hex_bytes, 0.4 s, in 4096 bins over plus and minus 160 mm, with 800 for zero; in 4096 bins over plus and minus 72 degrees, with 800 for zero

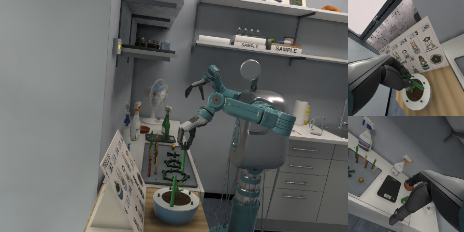R 179 259 1995, 0 100 0, -100 0 9, 96, tips 15 -12 123, 21 106 124, 4 106 125. L 89 354 1124, -2 100 1, 87 2 50, 3, tips 15 -38 125, 22 -57 126, 4 -54 124. Base. Camera 607, 2 20 98, 99 -12 0

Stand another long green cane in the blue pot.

8008008008008008000008008008008008008008008008003B57157907FA7FE744FFF800800800800800800800800800800800800
